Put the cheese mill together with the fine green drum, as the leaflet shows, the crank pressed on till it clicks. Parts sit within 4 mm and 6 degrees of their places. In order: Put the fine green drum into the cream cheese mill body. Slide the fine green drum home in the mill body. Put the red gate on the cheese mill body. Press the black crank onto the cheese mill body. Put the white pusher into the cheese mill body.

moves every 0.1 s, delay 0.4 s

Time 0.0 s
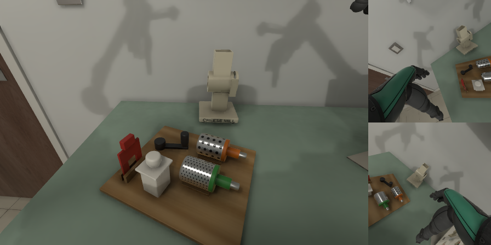C533 R551498295500600499501501600096t515488623i521606624m504606625r487607622l472604602e612501242 L449490302499600500499500400096t515512623i521394624m504394625r487393622l472396602e392497247 E501515

hold
R500497499 L500497499
R500490498e499498508 L500490497e502498509
R500482497501500500500e498492511 L500483496501500500500e503494513
R500476497e498486508 L500477497e504487511
R500473497e496482507 L500473497e506484509
R500473498e495481506 L500472499e507481508
R500475500e496480503 L500475501e505480503
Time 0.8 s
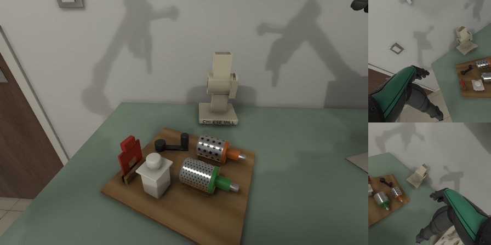C532 R551497295500600500501500600096t515488623i521606624m504606625r487607622l472604602e612504244 L449489302500600500499500400096t515512623i521394624m504394625r487393622l472396602e392499250 E501515

R500478501e498480500 L500479501e503480499
R500480501e498481499 L500480500e502481498
R500480500e498482499 L500480500e502481498
R500481500e498482499 L500481501e502482498
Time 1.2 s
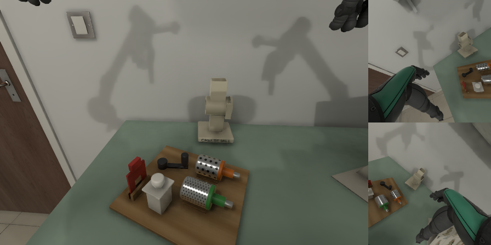C528 R551500302500600500501500600096t515488623i521606624m504606625r487607622l472604602e610509255 L449491309500600501499501400096t515512623i521394624m504394625r487393622l472396602e395505261 E501515

R500481501e498483499 L500482501e502482498
R500483501e498484499 L500483501e501483498
R500482501e498484500 L500482501e502482499
R500481502e498483500 L500481502e502481499
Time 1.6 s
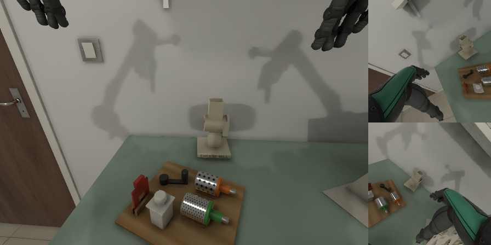C526 R551502308500600500501500600096t515488623i521606624m504606625r487607622l472604602e609512260 L449494315499600501499501400096t515512623i521394624m504394625r487393622l472396602e396508266 E501515

R500484502e499484500 L500484502499500500500e500482497
R500491502e499490501 L500491502e499487498
R500497502499500500500e498497503 L500498502
hold
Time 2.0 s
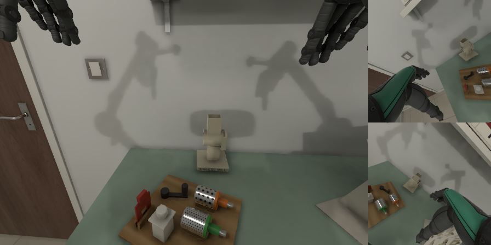C523 R551505312500600500501500600096t515488623i521606624m504606625r487607622l472604602e608516264 L449497319500600501499501400096t515512623i521394624m504394625r487393622l472396602e397512270 E501515

R500500501
hold
hold
hold
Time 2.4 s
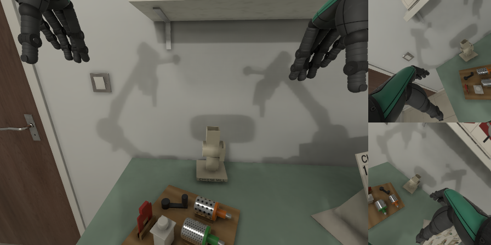C522 R551509317500600499501501600096t515488623i521606624m504606625r487607622l472604602e608519268 L449501323500600500499500400096t515512623i521394624m504394625r487393622l472396602e397513273 E501515

B498500505
B496499513
B493498522
B490497531
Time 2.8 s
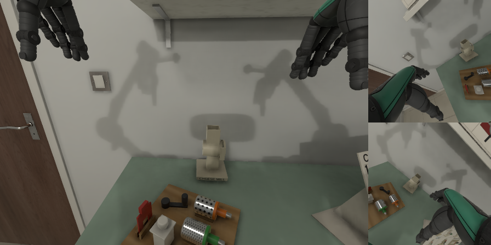C522 R551508316500600499501501600096t515488623i521606624m504606625r487607622l472604602e607519268 L449500323500600500499500400096t515512623i521394624m504394625r487393622l472396602e397513272 E501515

B487497539
B484496547
B482495555
B480494562
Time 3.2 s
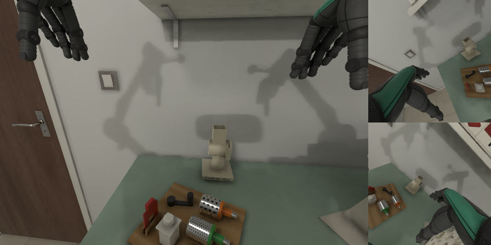C522 R551509316500600499501501600096t515488623i521606624m504606625r487607622l472604602e608519266 L449500323500600500499500400096t515512623i521394624m504394625r487393622l472396602e398513273 E501515

B478494567
B476494572
B475493577
B474492581
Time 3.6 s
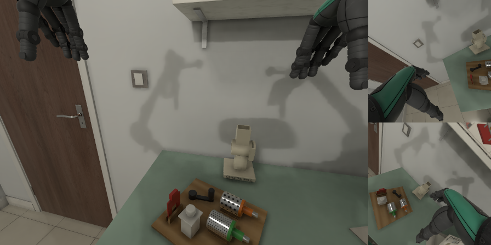C522 R551508316500600499501501600096t515488623i521606624m504606625r487607622l472604602e608519267 L449500323500600500499500400096t515512623i521394624m504394625r487393622l472396602e397513272 E501515

B473492583
B473492584
B473492584
B473492584
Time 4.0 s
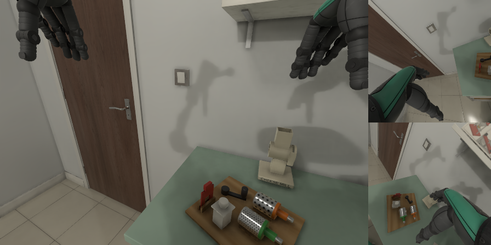C522 R551508316500600499501501600096t515488623i521606624m504606625r487607622l472604602e609519266 L449500323500600500499500400096t515512623i521394624m504394625r487393622l472396602e399513277 E501515

B473492582
B474492580
B475493576
B476493571
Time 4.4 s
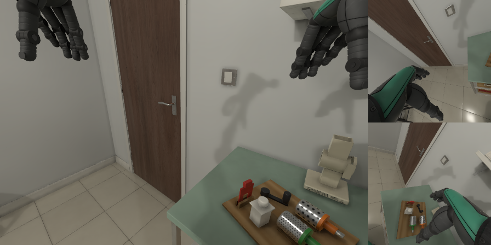C522 R551508316500600499501501600096t515488623i521606624m504606625r487607622l472604602e609519266 L449500323500600500499500400096t515512623i521394624m504394625r487393622l472396602e399513277 E501515

B478494566
B481495561
B483496554
B485496546
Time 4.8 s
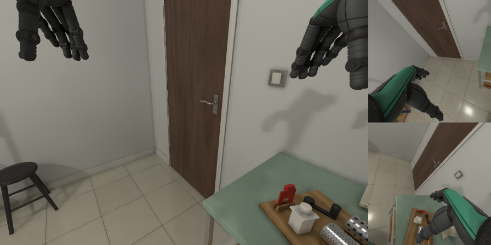C522 R551508316500600499501501600096t515488623i521606624m504606625r487607622l472604602e609519266 L449500323500600500499500400096t515512623i521394624m504394625r487393622l472396602e399513276 E501515

B487497538
B490497529
B493498520
B496499511
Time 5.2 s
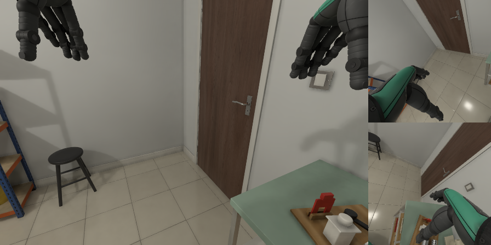C522 R551508316500600499501501600096t515488623i521606624m504606625r487607622l472604602e608519268 L449500323500600500499500400096t515512623i521394624m504394625r487393622l472396602e397513272 E501515

hold
hold
hold
hold
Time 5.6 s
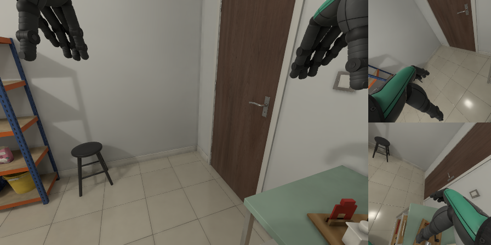C522 R551508316500600499501501600096t515488623i521606624m504606625r487607622l472604602e607519268 L449500323500600500499500400096t515512623i521394624m504394625r487393622l472396602e397513273 E501515

hold
E495501
E476503
E446508
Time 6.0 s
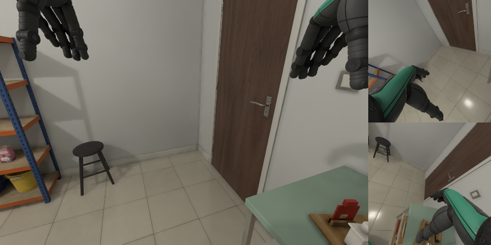C522 R551508316500600499501501600096t515488623i521606624m504606625r487607622l472604602e607519267 L449500323500600500499500400096t515512623i521394624m504394625r487393622l472396602e397513272 E501515

E413512
E383517
E360520
E348521
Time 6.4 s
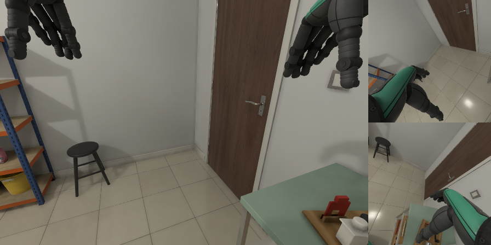C523 R544508320500600499493501600096t515488623i521606624m504606625r487607622l472604602e604519276 L442500319500600500507500400096t515512623i521394624m504394625r487393622l472396602e394513264 E496516

E347521
E357520
E378517
E408513
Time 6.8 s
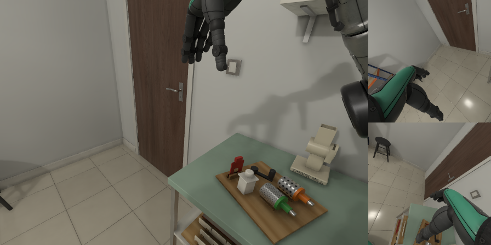C525 R498507330500600499450501586096t515488623i521606624m504606625r487607622l472604602e571517317 L407499284500600500550500413096t515512623i521394624m504394625r487393622l472396602e388512214 E470520

E443508
hold
hold
hold
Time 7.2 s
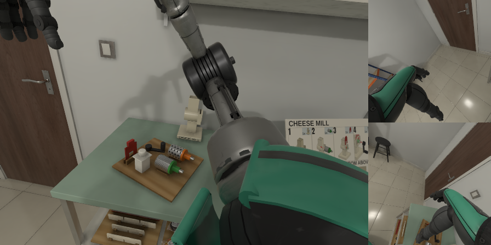C527 R440506312501600499410501543096t515488623i521606624m504606625r487607622l472604602e508517342 L391498223500600500590500456096t515512623i521394624m504394625r487393622l472396602e415511154 E436524

hold
hold
hold
R504509507500504500500t500502501i500498501m500498500r500498500l500499501e510503505
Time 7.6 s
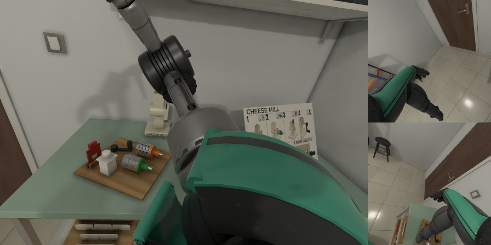C528 R429506303501600499405501530096t515488623i521606624m504606625r487607622l472604602e491517343 L392498207500600500595500470096t515512623i521394624m504394625r487393622l472396602e426511143 E428526

R509519515500509500500t500507501i500493501m500492500r500492500l500495503e519508510
R513529523500513500500t500511501i500489501m500488500r500488500l500492504
R515536528500516500500t500512501i500487500m500488500r500488500l500492504
R515541529500518500500t500512500i500489500m500488500r500488500l501492504
R514542528500518500500t500506500i500498500m500499500r500495500
R513542527500518500500t501519500i500492501m500495500r500495500l501494502
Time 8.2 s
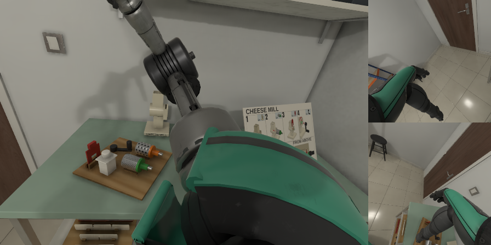C528 R430510306501600499407501536096t515490624i521603625m504604625r488604622l472603603e496518345 L392498207500600500595500470096t515512623i521394624m504394625r487393622l472396602e426511143 E427526

R513543527501518500500t500502500i500498500r500498500l500499501
R514543527501517500500t500511500i500493500m500495500l499499500
R514543526500517499500t499494499i500501499m500498500
R514543527500517499500
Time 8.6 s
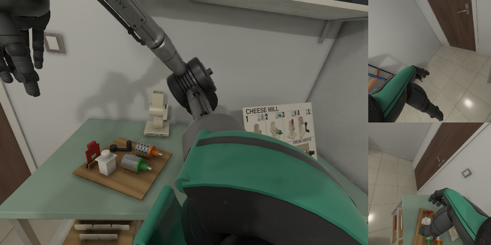C528 R436527317500600499418501557070t515505624i521589625m504590625r488589622l473592608e508528350 L392498207500600500595500470096t515512623i521394624m504394625r487393622l472396602e426511143 E427526

R514543528501517500500t500493500
R515542528501518500500i500501500
R517540529500518500500
R518539530500517500500
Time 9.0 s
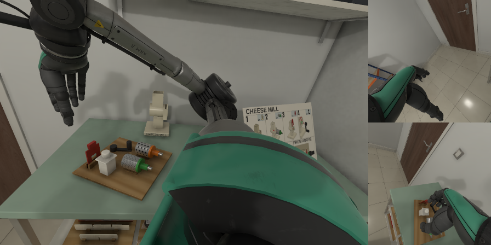C528 R442545329500600499436501577057t515514625i521584626m504587625r488588622l472589609e522535352 L392498207500600500595500470096t515512623i521394624m504394625r487393622l472396602e426511143 E427526

R519538530500517500500
R519537530501518500500
R519535531501519500500
R519532530501519500500e513503496
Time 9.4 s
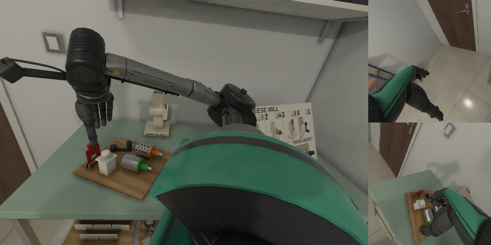C528 R449563341500600500457500591065t515507625i521587625m504587625r488587622l472589609e535539350 L392498207500600500595500470096t515512623i521394624m504394625r487393622l472396602e426511143 E427526

R519529528500518500500e510504496
R517525525500518501500
R515522522501518500500
R512517518501518500500
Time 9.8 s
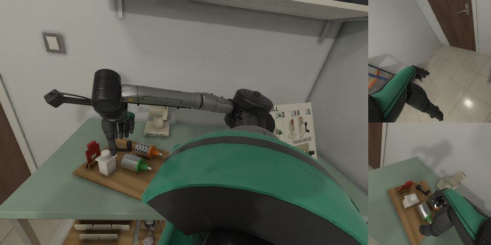C528 R457580354500600500483500598065t515507625i521587625m504587625r488587622l472589609e545540347 L392498207500600500595500470096t515512623i521394624m504394625r487393622l472396602e426511143 E427526

R509513513501517500500
R506508508500514500500
R503504504500510500500
hold
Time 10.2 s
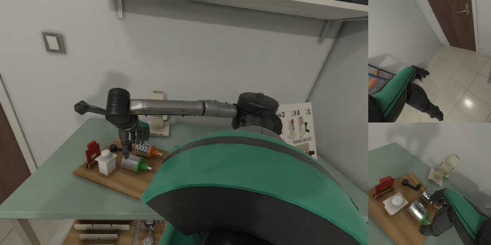C528 R464591365500600500509500600065t515507625i521587625m504587625r488587622l472589609e548541346 L392498207500600500595500470096t515512623i521394624m504394625r487393622l472396602e426511143 E427526

hold
hold
hold
hold
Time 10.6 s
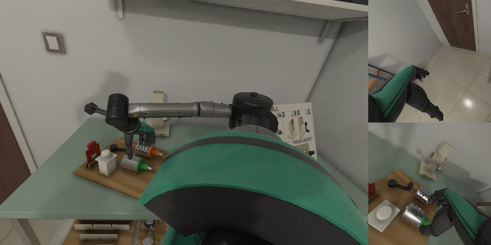C528 R467595369500600500530500595065t515507625i521587625m504587625r488587622l472589609e545541347 L392498207500600500595500470096t515512623i521394624m504394625r487393622l472396602e426511143 E427526

R501508500
R502517499
R502521499500499499500
R501521499
R500521499
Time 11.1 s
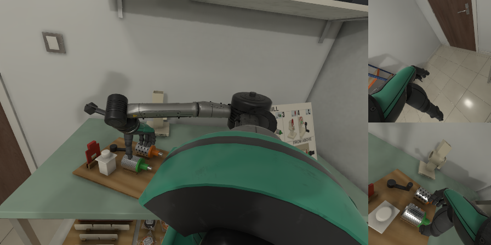C528 R467596369500600501531499595065t515507625i521587625m504587625r488587622l472589609e545541347 L392498207500600500595500470096t515512623i521394624m504394625r487393622l472396602e426511143 E427526

R500520500t500502500i500497500m500497500r500497500l500496500
R500517500t500504500i500495500m500495500r500495500l500494500
R500514500t500504500i500495500m500495500r500495500l500494500
R500508499t500504500i500495500m500495500r500495500l500494500
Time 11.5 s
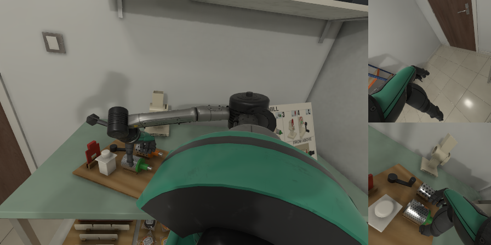C528 R468605369501600501530499595065t515507625i521587625m504587625r488587622l472589609e544541348 L392498207500600500595500470096t515512623i521394624m504394625r487393622l472396602e426511143 E427526

R500502500t500504500i500495500m500495500r500495500l500494500
Rt500504500i500495500m500495500r500495500l500494500
Rt500504500i500495500m500495500r500495500l500494500
R500500500t500499500i500500501m500499500r500495500l500498500
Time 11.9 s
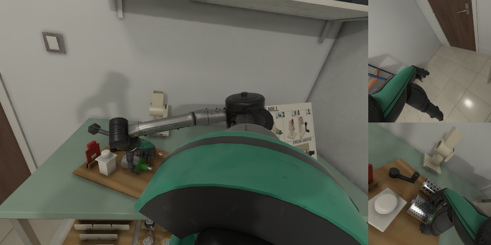C528 R468611369501600501530499595057t515510625i521582625m504582625r488583622l472582609e543541348 L392498207500600500595500470096t515512623i521394624m504394625r487393622l472396602e426511143 E427526

Rt500508499i500497500m500499499r500496500
Rt501517498i500493499m500497499
Rt501523496i500489498m500495499
Rm500494499
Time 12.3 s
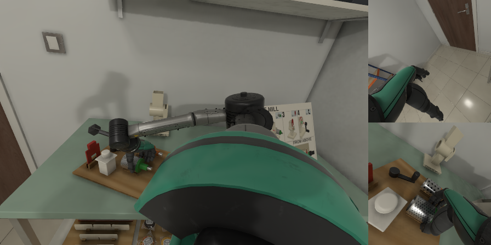C528 R468611369501600501530499595051t515512625i521578625m504577626r488577622l472575609e543541348 L392498207500600500595500470096t515512623i521394624m504394625r487393622l472396602e426511143 E427526

Rt501521496i499486497m500491498r500497500l500497500
Rm500490498
hold
R500499500i500486498
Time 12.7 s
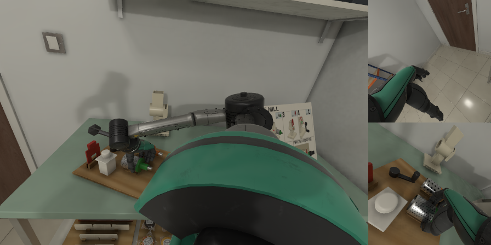C528 R468612369501600501530499595048t515515624i521578626m504578625r488574622l472575609e543542348 L392498207500600500595500470096t515512623i521394624m504394625r487393622l472396602e426511143 E427526

R500498500
hold
hold
hold
R500489500
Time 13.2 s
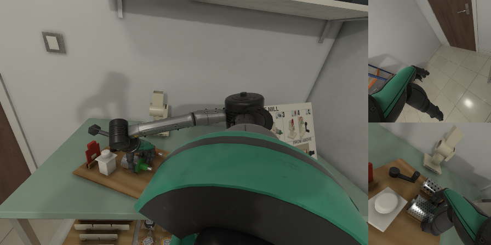C528 R468612369501600501530499595048t515515624i521577625m504577625r488571622l472573609e543542348 L392498207500600500595500470096t515512623i521394624m504394625r487393622l472396602e426511143 E427526

R501479500
R506473504
R511472510
R521474521500498500500e527497488
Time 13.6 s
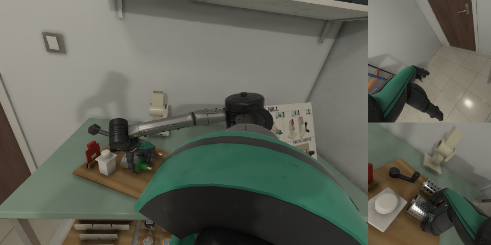C528 R468611369501600501530499595048t515515624i521577625m504577625r488571622l472572609e543541348 L392498207500600500595500470096t515512623i521394624m504394625r487393622l472396602e426511143 E427526

R529476531500496500500e531499484
R534479536500495499500e532498482
R534481538500495499500e529495482
R534484539500495499500e522496484
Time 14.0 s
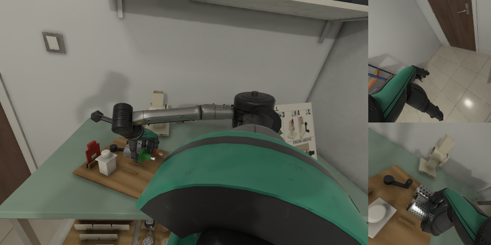C528 R471600372501600501529499596048t515514624i521577625m504577625r488571622l472572609e547540347 L392498207500600500595500470096t515512623i521394624m504394625r487393622l472396602e426511143 E427526

R532486540500495499500e519501486
R530488542500495500500
R529490544500496500500
R528493545501496500500
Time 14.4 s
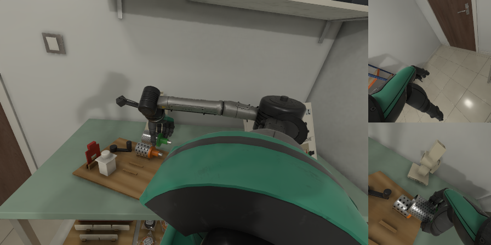C528 R486591390502600500521499598048t515515624i521577625m504577625r488571622l472572609e562539338 L392498207500600500595500470096t515512623i521394624m504394625r487393622l472396602e426511143 E427526

R526495546501495500500e499503501
R523497548501495499500
R519499549501495499500
R516502551501495499500
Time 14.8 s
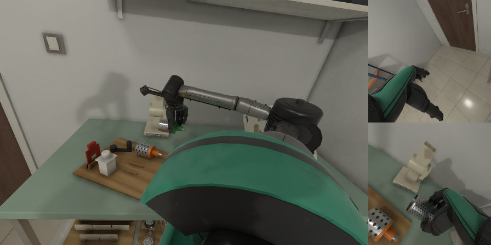C528 R497587406502600499516500599048t515515624i521577625m504577625r488571622l472572609e565539335 L392498207500600500595500470096t515512623i521394624m504394625r487393622l472396602e426511143 E427526

R513504551500495500500e476505516
R507506550500494500500e468507520
R500508547501493499500
R491507535501493499500
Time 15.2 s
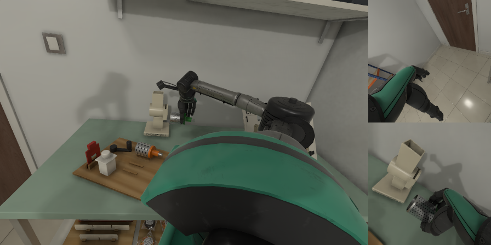C528 R507587426503600500508500600048t515514624i521577625m504577625r488571622l472572609e562539337 L392498207500600500595500470096t515512623i521394624m504394625r487393622l472396602e426511143 E427526

R486504521501494499500
R489501509502496500500
hold
hold
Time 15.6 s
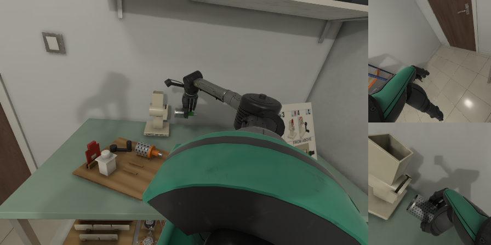C528 R510589447504600499499501600048t515515624i521577625m504577625r488571622l472572609e549541345 L392498207500600500595500470096t515512623i521394624m504394625r487393622l472396602e426511142 E427526

hold
R499499500
hold
hold
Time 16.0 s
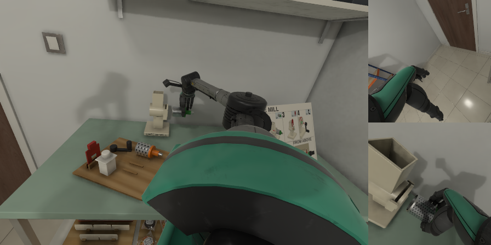C528 R506590451504600501494499600048t515515624i521577625m504577625r488571622l472572609e542541348 L392498207500600500595500470096t515512623i521394624m504394625r487393622l472396602e426511143 E427526

hold
R493499500500499500500
R486499500
R481499499
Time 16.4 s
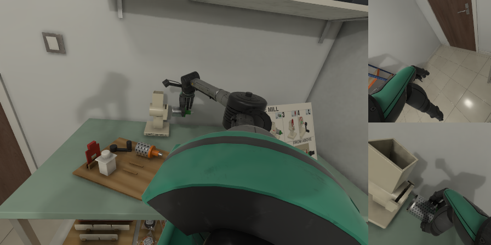C528 R506590451504600501494499600048t515515624i521577625m504577625r488571622l472572609e542541348 L392498207500600500595500470096t515512623i521394624m504394625r487393622l472396602e426511142 E427526

R481499499
R481499499
R482499498
R483500498
R485500499
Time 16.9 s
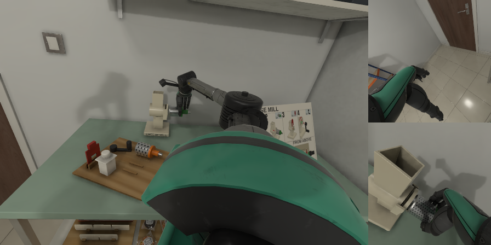C528 R501590451504600501493499600048t515515624i521577625m504577625r488571622l472572609e539541349 L392498207500600500595500470096t515512623i521394624m504394625r487393622l472396602e426511143 E427526

R491499500
hold
hold
R500499499
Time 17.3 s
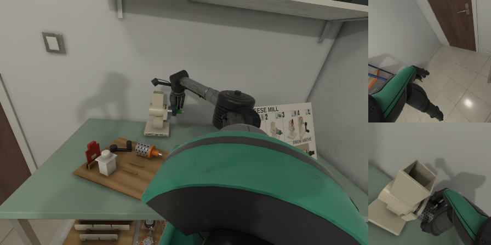C528 R494590450504600501493499600048t515515624i521577625m504577625r488571622l472572609e535542350 L392498207500600500595500470096t515512623i521394624m504394625r487393622l472396602e426511143 E427526

hold
hold
R500500500t501517498i499490499m501493499
Rt500506500i500497500m500498500
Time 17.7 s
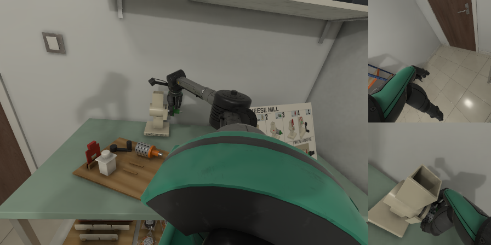C528 R491590450504600501493499600048t515514624i521577625m504577625r488571622l472572609e534542351 L392498207500600500595500470096t515512623i521394624m504394625r487393622l472396602e426511143 E427526

R499499500t500499500i500501500m500501500r500501500l500501500
Rt500499500i500501500r500502500l500502500
Rt500498500i500502500m500502500r500503500l500503500
R502500500t500498500i500502500m500502500r500503500l500503500
